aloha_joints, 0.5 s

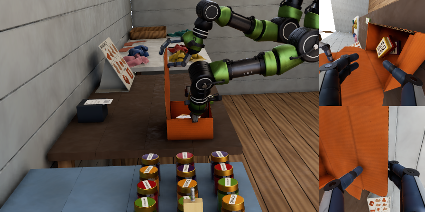R joints -23 16 97 -8 -94 21, 671 -34 1057, 87 1 -49, 49 0 87, 42, tips 0 -30 145, 12 29 147, -12 29 147. L joints 8 15 68 30 -82 -91, 583 102 906, 17 -92 -34, -7 34 -94, 55, tips 0 34 145, 12 -38 146, -12 -38 147. Torso joints 738. Base. Camera 578 1594 1326, 8 -96 -27, -100 -7 -5
[0.134, 0.269, 1.179, 0.526, -1.438, -1.586, 0.43, 0.000, 0.034, 0.145, 0.012, -0.038, 0.146, -0.012, -0.038, 0.147, -0.405, 0.275, 1.699, -0.136, -1.638, 0.365, 0.33, 0.000, -0.030, 0.145, 0.012, 0.029, 0.147, -0.012, 0.029, 0.147, 0.738, 0.000, 0.000, 0.000]

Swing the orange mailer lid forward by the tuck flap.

[0.131, 0.271, 1.167, 0.528, -1.428, -1.588, 0.53, 0.000, 0.047, 0.145, 0.012, -0.038, 0.147, -0.012, -0.038, 0.147, -0.405, 0.273, 1.695, -0.139, -1.627, 0.365, 0.33, 0.000, -0.029, 0.146, 0.012, 0.030, 0.146, -0.012, 0.029, 0.147, 0.737, 0.000, 0.000, 0.000]
